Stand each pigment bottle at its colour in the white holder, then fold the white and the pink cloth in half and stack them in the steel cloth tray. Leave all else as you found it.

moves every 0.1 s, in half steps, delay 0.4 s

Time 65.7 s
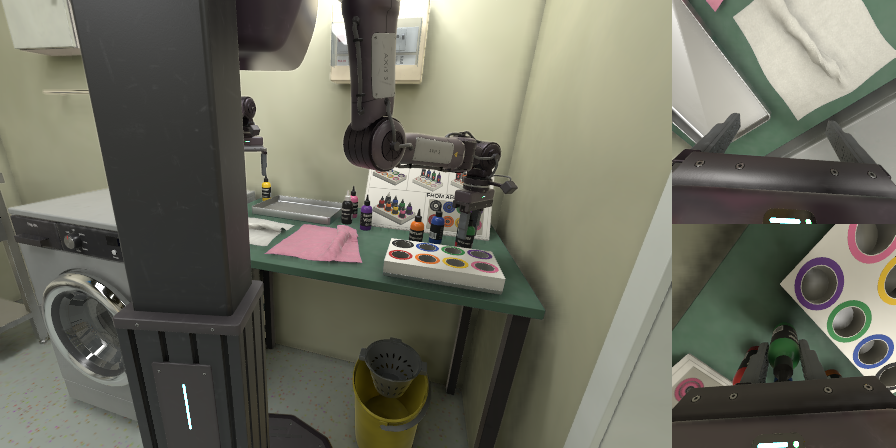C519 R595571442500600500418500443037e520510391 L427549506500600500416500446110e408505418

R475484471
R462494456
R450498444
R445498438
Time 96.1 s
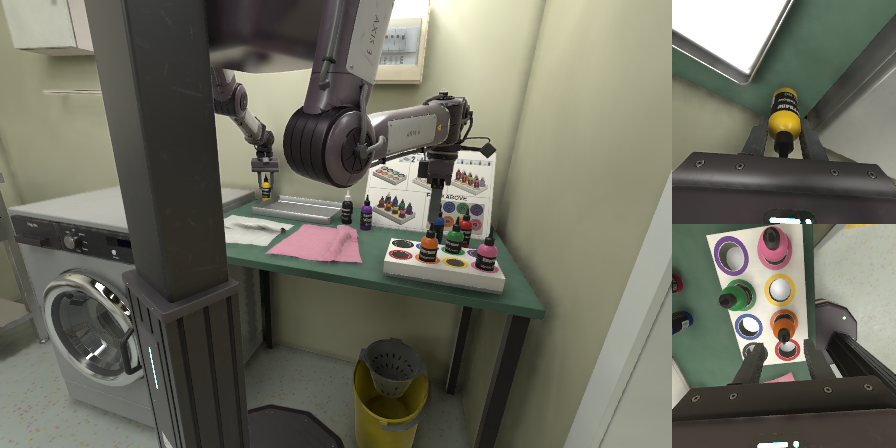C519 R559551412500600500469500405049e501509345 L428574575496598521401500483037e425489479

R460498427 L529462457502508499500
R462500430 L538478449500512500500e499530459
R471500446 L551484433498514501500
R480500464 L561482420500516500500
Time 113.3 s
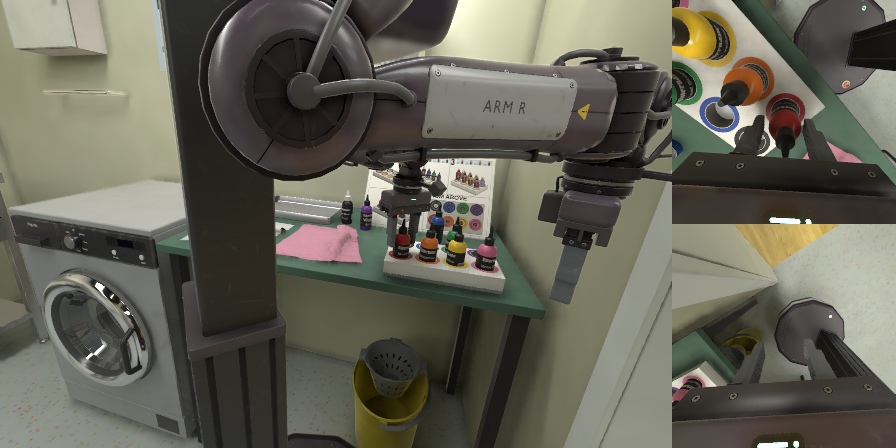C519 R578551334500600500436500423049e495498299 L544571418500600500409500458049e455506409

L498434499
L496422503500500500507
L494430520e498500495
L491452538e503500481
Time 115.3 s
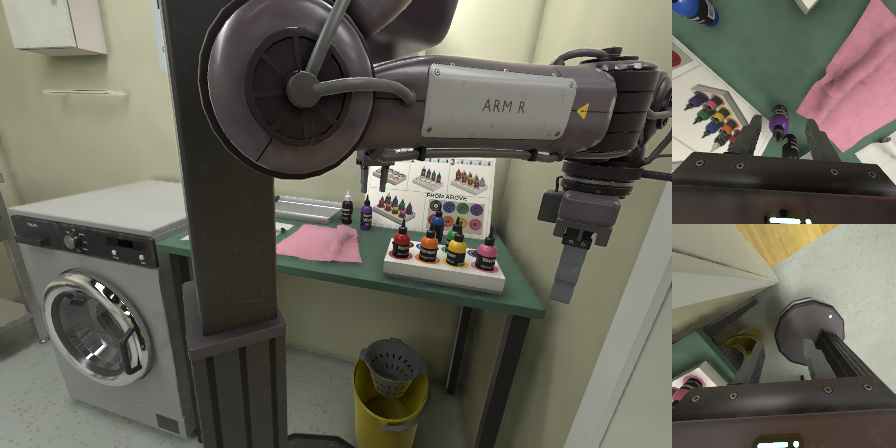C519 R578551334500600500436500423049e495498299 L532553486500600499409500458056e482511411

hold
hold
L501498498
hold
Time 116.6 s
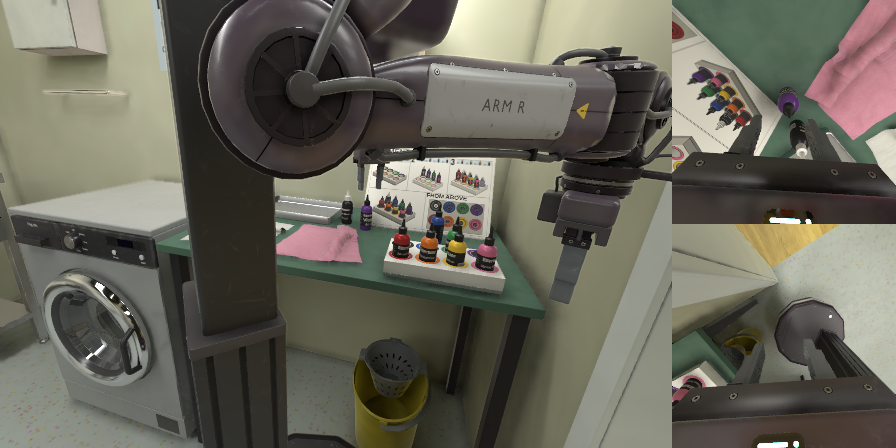C519 R578551334500600500436500423049e495498299 L531553492500600500409500458056e484511415

L495562497
L496554498
L499542497502500501500
L499528497
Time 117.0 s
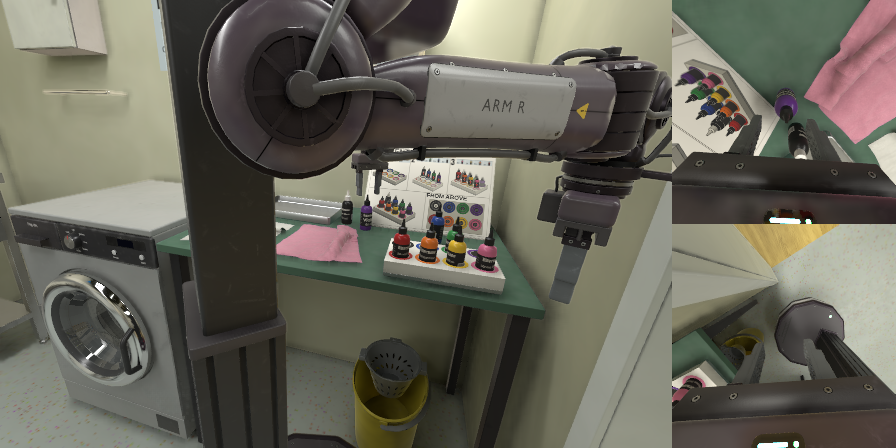C519 R577551334500600500436500423049e495498299 L530561491500600500409500458056e484511413

L498514499
L498502499500500500500
hold
L499498497500500500477
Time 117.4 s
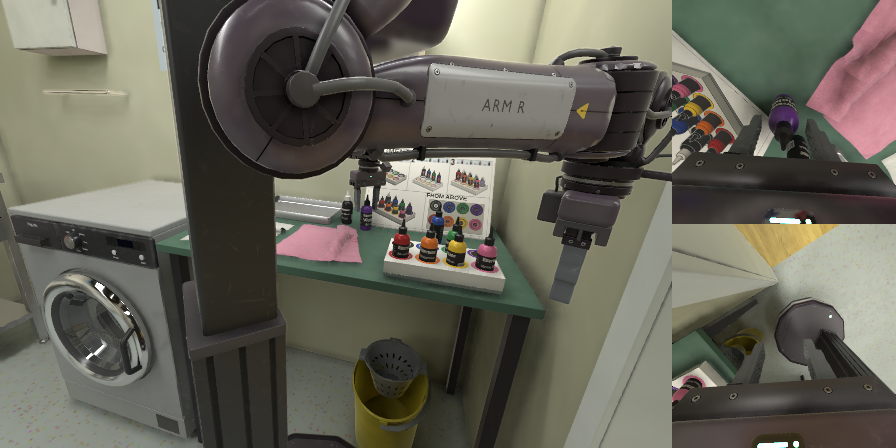C519 R578551334500600500436500423049e495498299 L530573491500600500409500458056e484511413

hold
hold
hold
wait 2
L498500499
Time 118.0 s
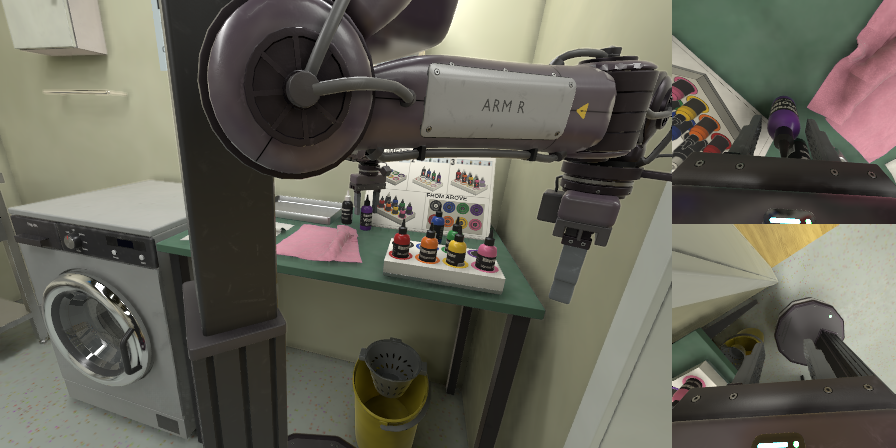C519 R577551334500600500436500423049e495498299 L530574491500600500409500458056e484511413

hold
L498500499500500500495
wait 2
L498478499
L502456496
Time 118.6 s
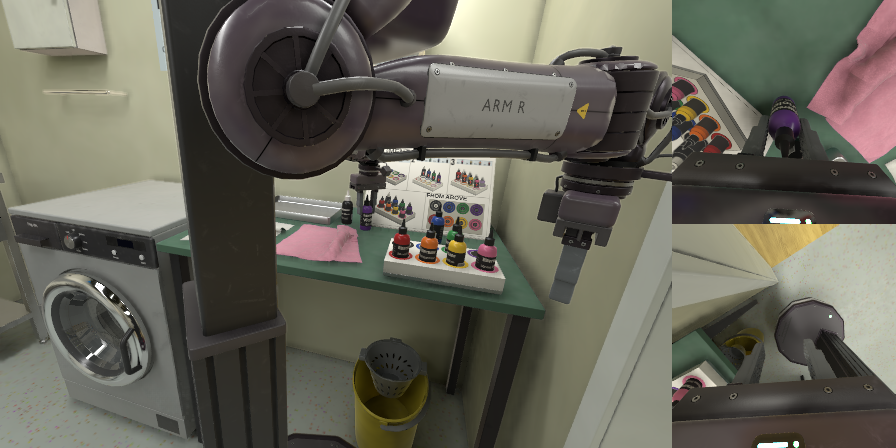C519 R578551334500600500436500423049e495498299 L530574491500600500409500458037e484511414

L516442486
L533440472
L555450457
L573460444
L580466438
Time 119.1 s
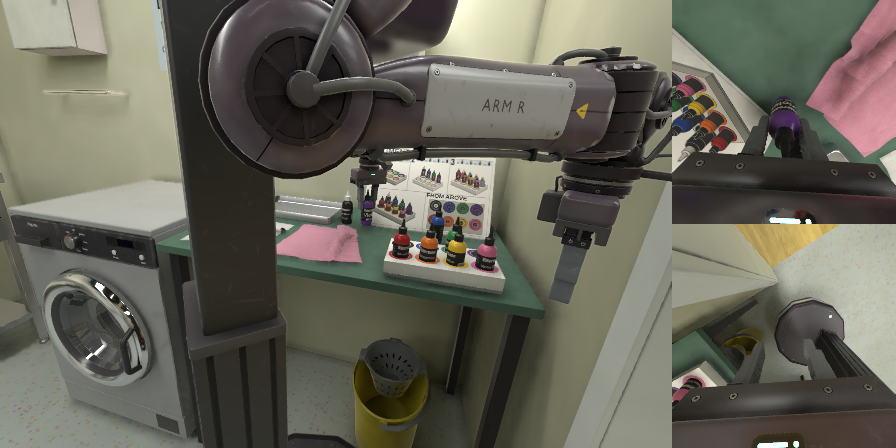C519 R577551334500600500436500423049e495498299 L531566490500600500409500458037e483511413

L580466438
L580466438
L581466437
L578466435e534498509
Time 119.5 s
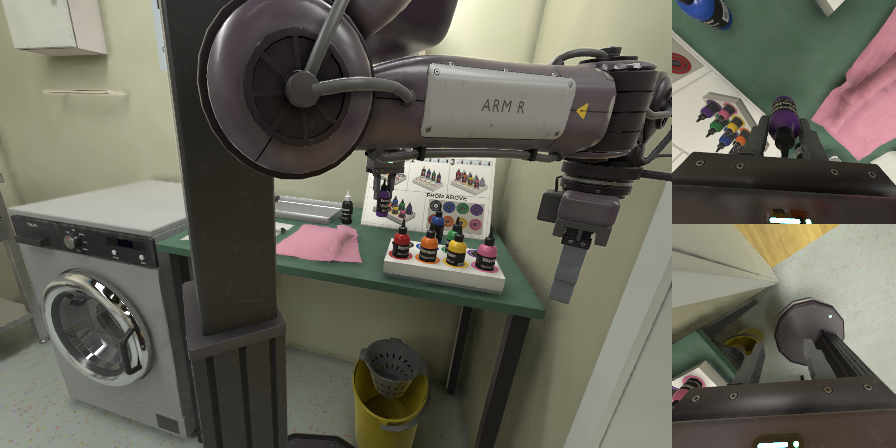C519 R578551334500600500436500423049e495498299 L546557479499600500409500458037e483511415

L573466430
L566466422
L558466416
L555466414
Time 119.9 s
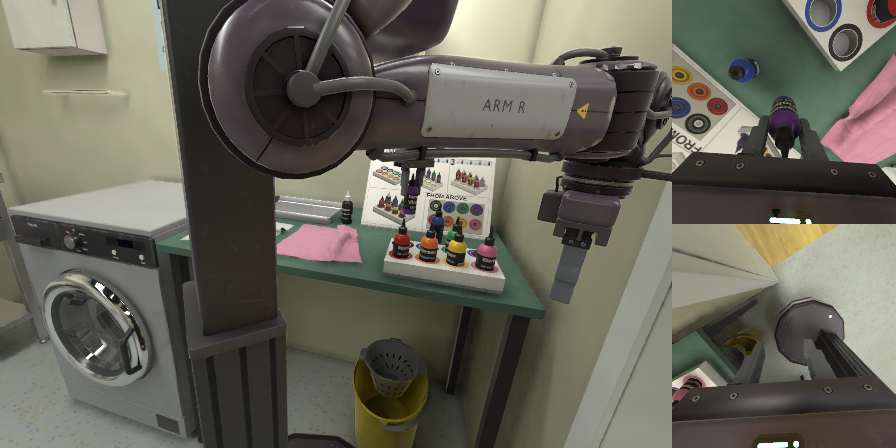C519 R578551334500600500436500423049e494498299 L564550466499600500409500458037e488510418

L552468414
L548470419
L546472427
L534484445
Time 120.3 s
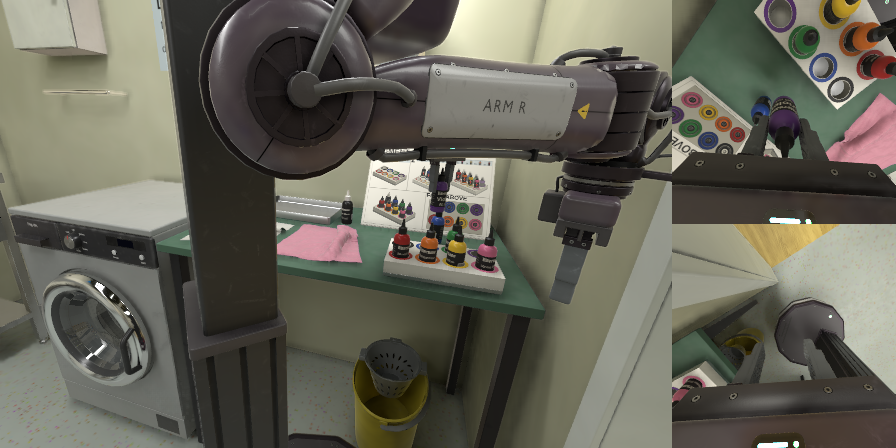C519 R578551334500600500436500423049e494498299 L578543448500600501409500457037e495509419

L521500461
L515528472
L514554474
L515574472
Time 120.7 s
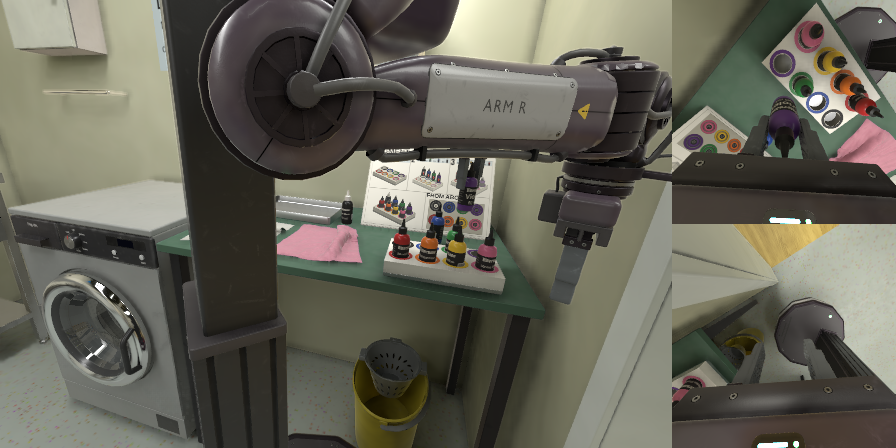C519 R578551334500600500436500423049e494498299 L587538433499600500409500457037e502508419

L517582468
L514570474
L510546481
L503520490
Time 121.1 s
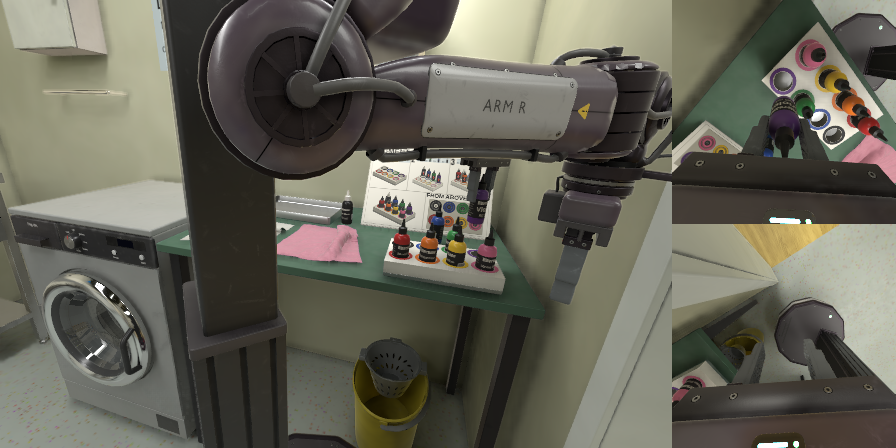C519 R578551334500600500436500423049e494498299 L591549426499600500410499457037e503508416

L498504499
L497498501
hold
hold
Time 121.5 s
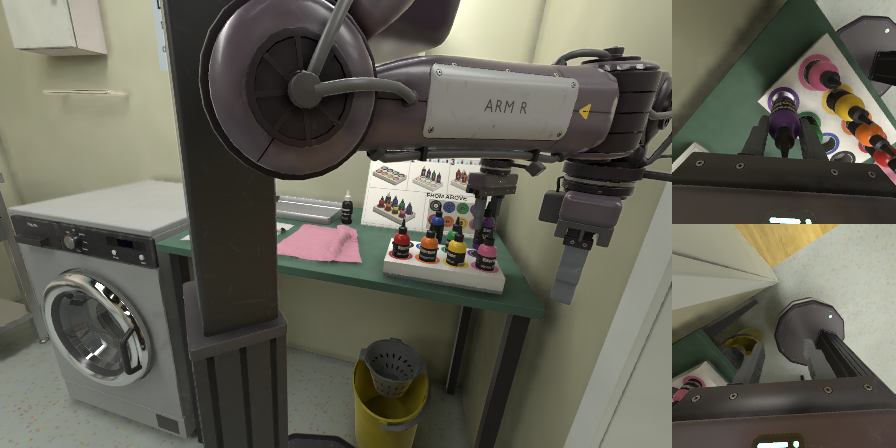C519 R578551334500600500436500423049e494498299 L594560422500600500409500458037e504507413

hold
L497498501
L495498502
hold
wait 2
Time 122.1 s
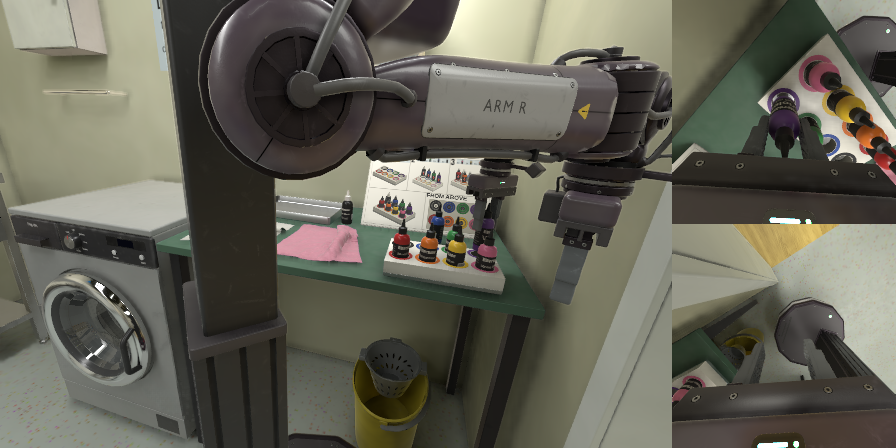C519 R578551334500600500436500423049e494498299 L594560422500600500409500458037e504507413

L500508500
L502520501
L500528500
L500530500
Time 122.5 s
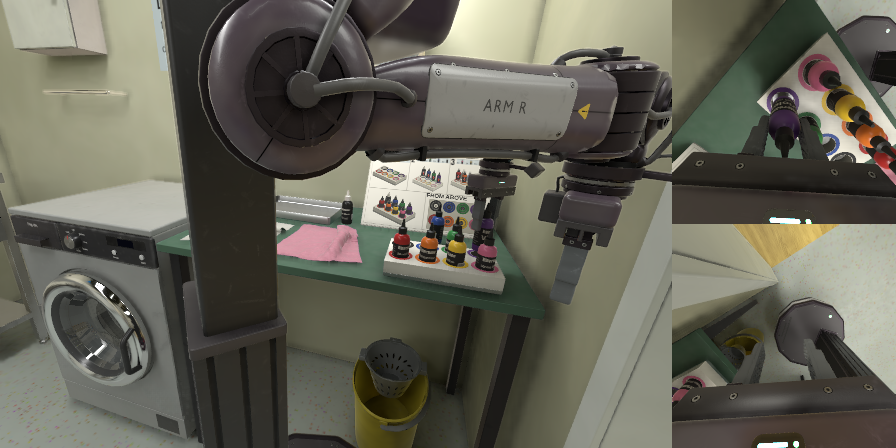C519 R578551334500600500436500423049e494498299 L594560422500600500409500458037e504508413

L497532501
L497528501
L498518499
hold
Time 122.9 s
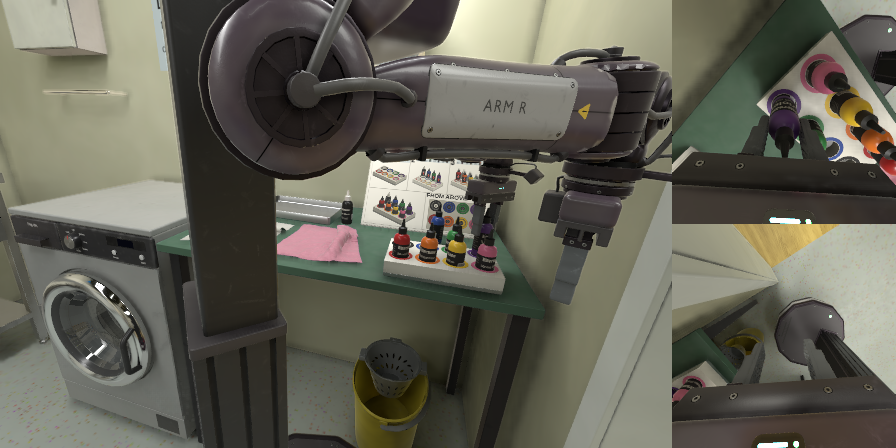C519 R578551334500600500436500424049e494498299 L594565422499600500409500458037e505507412

hold
hold
L497498501500500500512
hold
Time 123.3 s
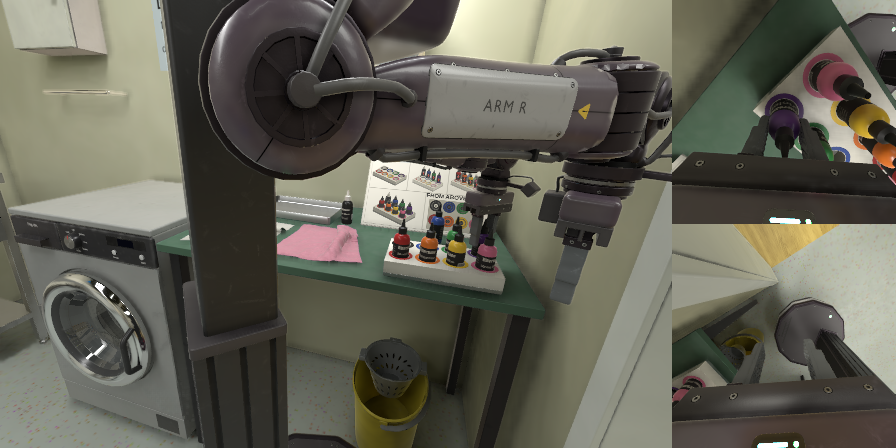C519 R578551334500600500436500423049e494498299 L594571422500600500409500458037e505507412

hold
hold
hold
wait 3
L497480501
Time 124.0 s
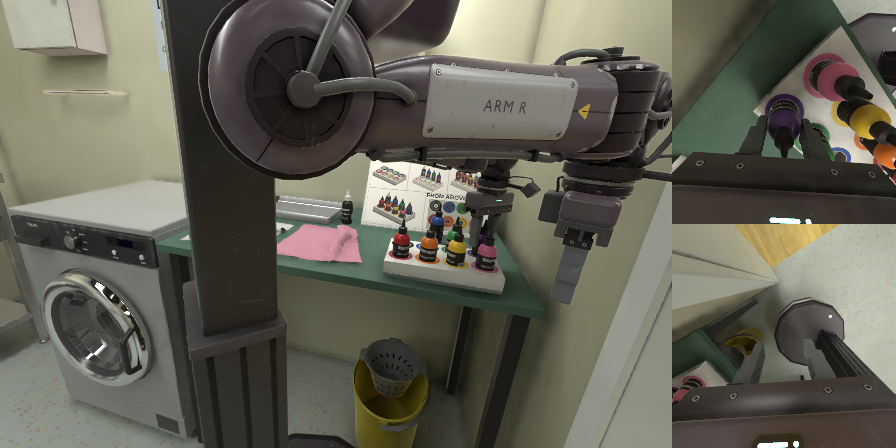C519 R578551334500600500436500423049e494498299 L594571422500600500409500458049e505507412

L497456501
L496432500
L495418504500500500507
L491432522
L485458544
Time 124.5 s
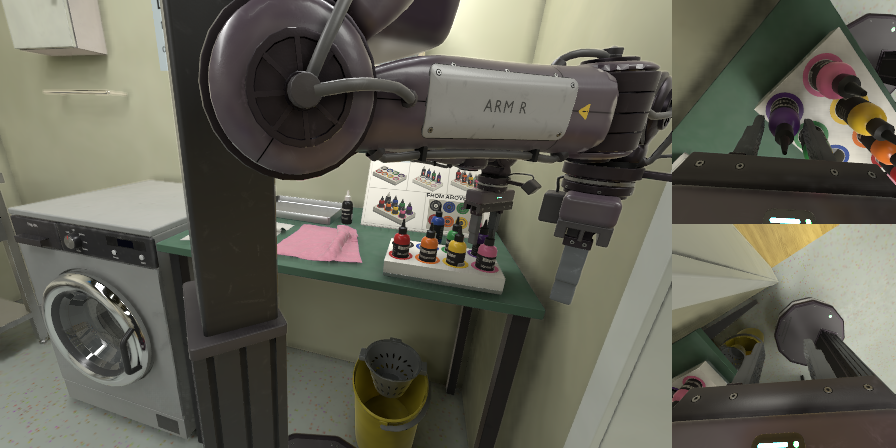C519 R578551334500600500436500423049e494498299 L594566422500600500409500458049e505507412

L478482572
L472498591
L467504600
L467504600
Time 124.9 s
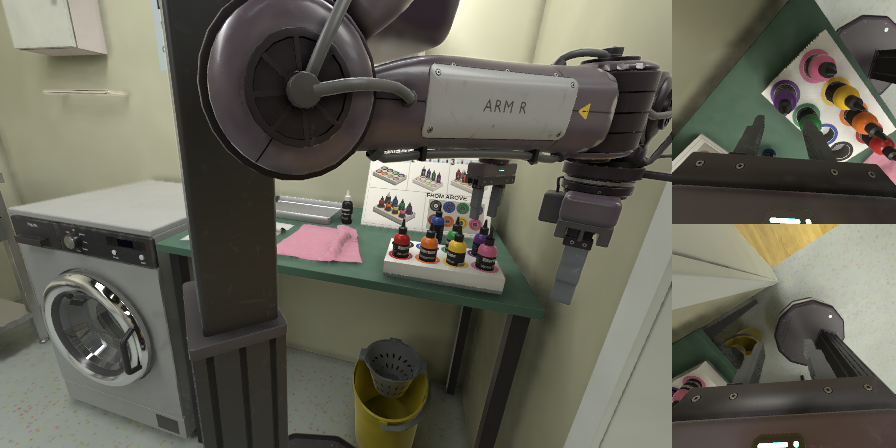C519 R578551334500600500436500423049e494498299 L593552427500600500409500458053e504508416

L469504597
L472504591501500498500
L478502572
L485502549
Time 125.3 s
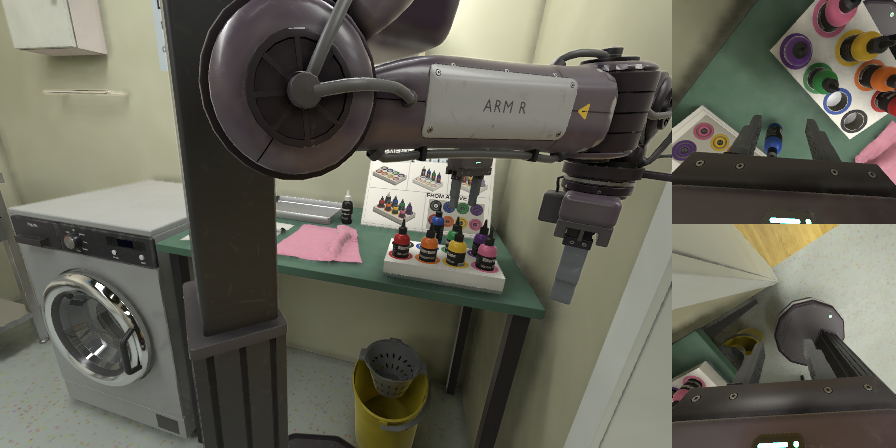C519 R578551334500600500436500423049e494498299 L586553448500600500409500458056e502508419

L491500525
hold
hold
hold
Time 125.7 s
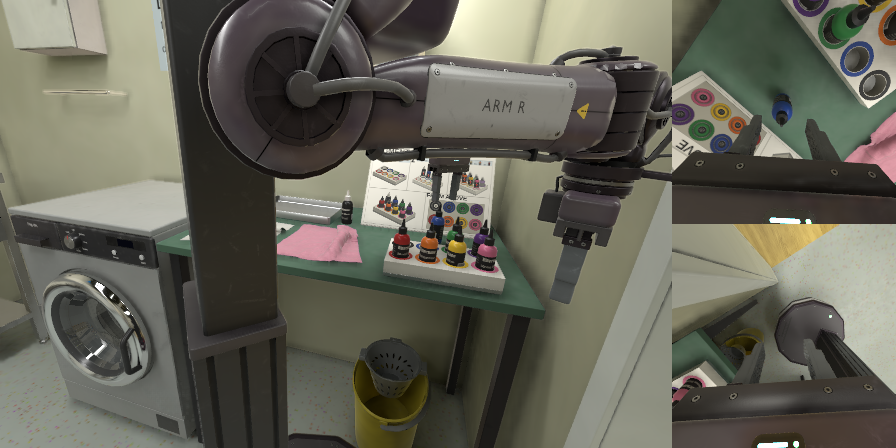C519 R578551334500600500436500424049e494498299 L582554465500600500409500458056e502507422

hold
hold
L499520502
L498546504
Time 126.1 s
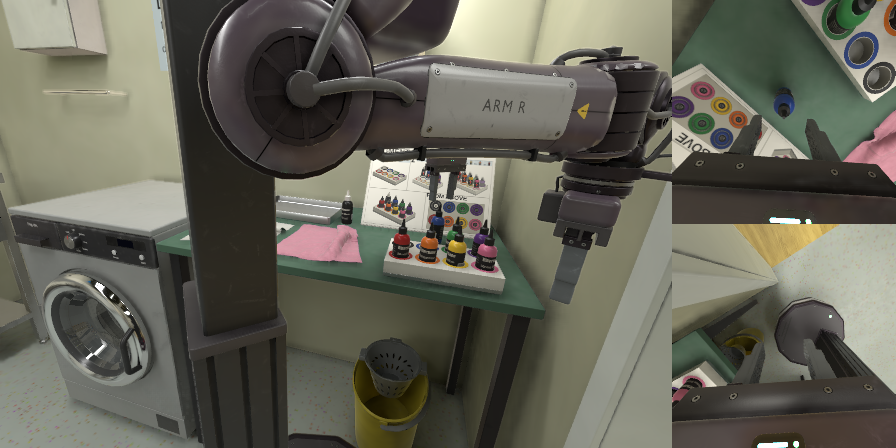C519 R578551334500600500436500423049e494498299 L581553466500600500409500458056e502507423

L496568503
L497578501
L498566499500500500500
L499546497
L498522499
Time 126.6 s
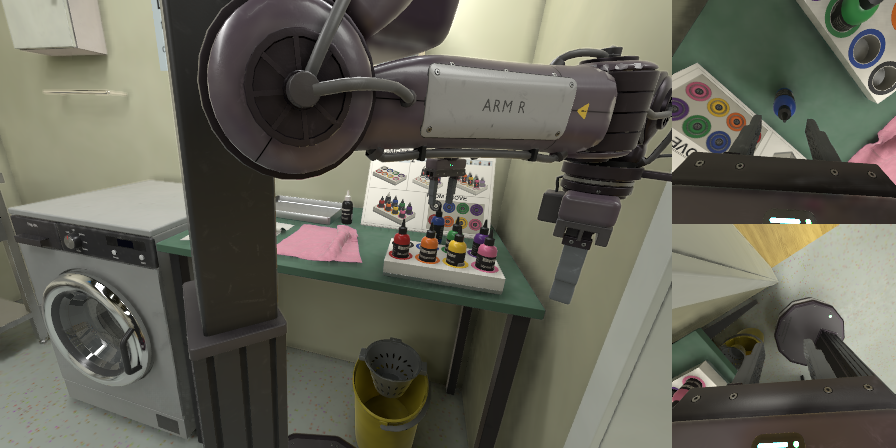C519 R578551334500600500436500423049e494498299 L581560466500600500409500458056e502507422

hold
hold
L496498498500500500477
L498500499
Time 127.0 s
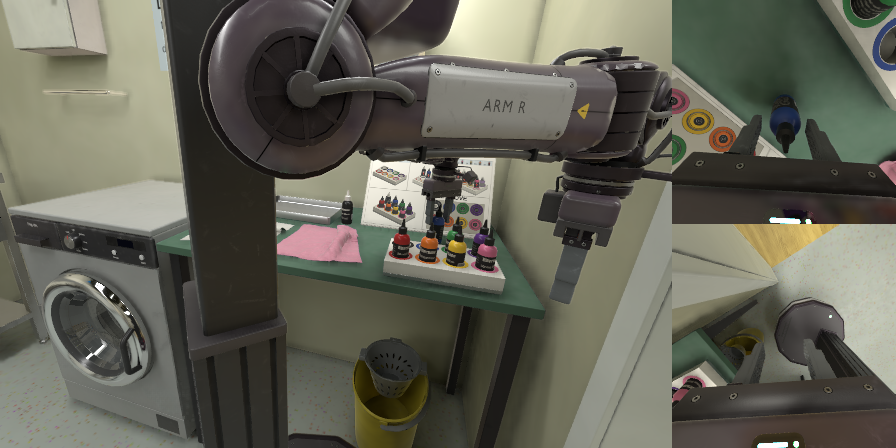C519 R578551334500600500436500423049e494498299 L581574466500600500409500458056e504507421

hold
hold
hold
hold
hold
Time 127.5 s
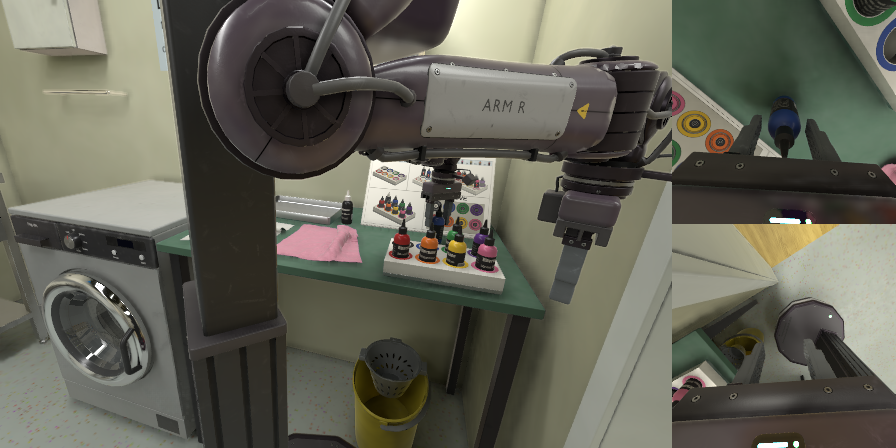C519 R578551334500600500436500423049e494498299 L581574466500600500409500458055e504507421

L498498499500500500495
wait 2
L498480499
L497460496
L491448486
L485448469
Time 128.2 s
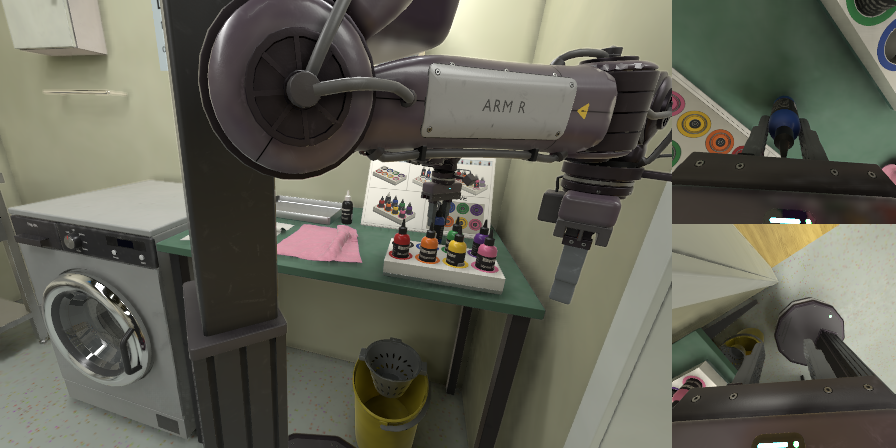C519 R578551334500600500436500423049e494498299 L581574466500600500409500458036e504507421

L474460446
L462476426
L457486414
L457490411e439508470
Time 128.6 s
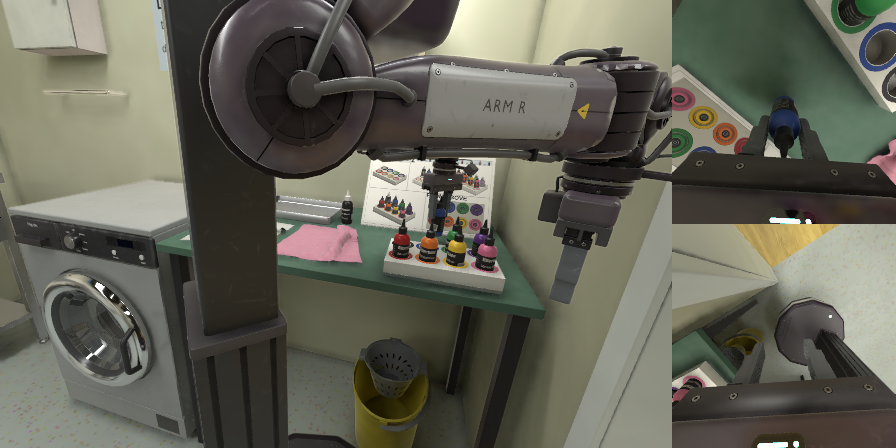C519 R578551334500600500436500423049e494498299 L580564463500600500409500458036e500508420

L457494414e441504475
L461498420e446500483
L468498436e458500489
L478498457
